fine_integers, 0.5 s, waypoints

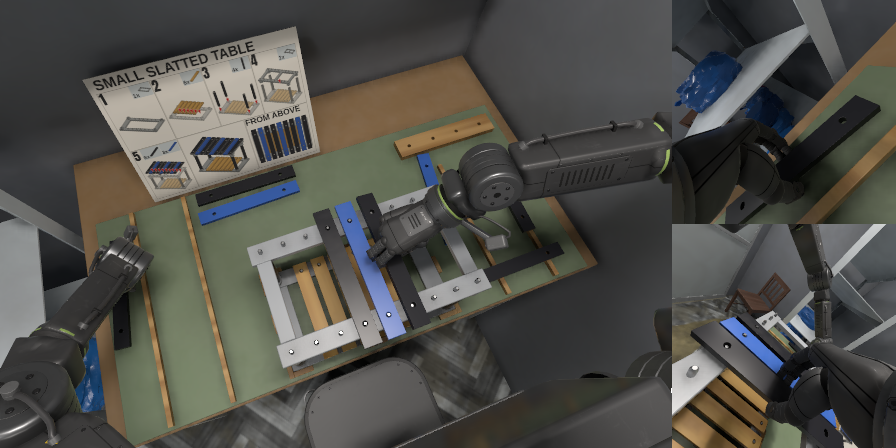R 358 -62 245, 0 14 -99, -2 99 14, 28, tips 12 18 105, 20 59 105, 5 59 105, -8 36 47, -18 35 43. L 539 456 30, 0 0 -100, -10 -99 0, 34, tips 12 -14 105, 20 -61 105, 5 -61 105, -8 -34 55, -18 -33 50. Base. Camera 212 102 847, 35 -15 -92, -35 -94 2
35782,-6238,24533,364,-31316,-2181,2843,1239,1826,10466,1951,5950,10539,497,5910,10549,-838,3566,4683,-1817,3476,4308,53880,45585,3017,31364,-1646,61,3414,1242,-1382,10469,1965,-6057,10531,526,-6054,10515,-808,-3366,5517,-1778,-3279,4983,0,0,0

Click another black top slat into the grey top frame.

35828,-6517,25831,208,-31368,-519,3661,1239,1516,10462,1958,6310,10541,503,6323,10545,-836,3401,5095,-1817,3376,4608,53887,45695,3011,31318,-2163,35,1191,1252,-2137,10490,1969,-5243,10539,526,-5236,10526,-812,-3359,5516,-1849,-3376,4900,42,-5,1
